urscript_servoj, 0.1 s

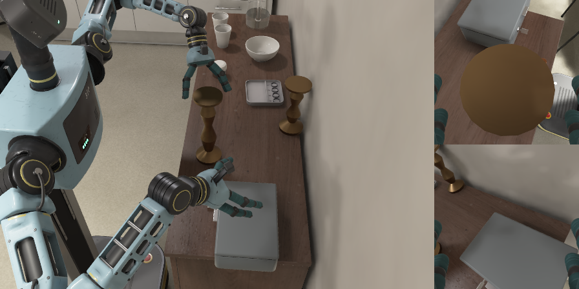R joints 42 60 -35 129 -114 57 -61, 506 -121 289, 60 56 -57, 55 -81 -22, 112, tips 19 -66 131, 19 66 131, -19 66 131, -19 -66 131. L joints 39 102 -37 125 -48 57 -143, 396 254 273, 23 -63 -74, -94 -34 0, 112, tips 18 66 131, 19 -66 131, -19 -66 131, -19 66 131. Torso joints 718. Camera 498 -719 1052, -5 69 -72, 100 7 0
servoj([0.7290, 1.0468, -0.6178, 2.2489, -1.9821, 1.0006, -1.0633]) # right
rq_move(0) # right
set_thumb([0.019, -0.066, 0.131]) # right
set_index([0.019, 0.066, 0.131]) # right
set_middle([-0.019, 0.066, 0.131]) # right
set_ring([-0.019, -0.066, 0.131]) # right
servoj([0.6751, 1.7857, -0.6482, 2.1891, -0.8452, 1.0002, -2.5017]) # left
rq_move(0) # left
set_thumb([0.018, 0.066, 0.131]) # left
set_index([0.019, -0.066, 0.131]) # left
set_middle([-0.019, -0.066, 0.131]) # left
set_ring([-0.019, 0.066, 0.131]) # left
set_torso([0.718])

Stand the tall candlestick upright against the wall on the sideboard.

servoj([0.6239, 1.7086, -0.6440, 2.2056, -0.9547, 0.9504, -2.4387]) # left
set_middle([-0.019, -0.066, 0.132]) # left
set_ring([-0.019, 0.066, 0.130]) # left
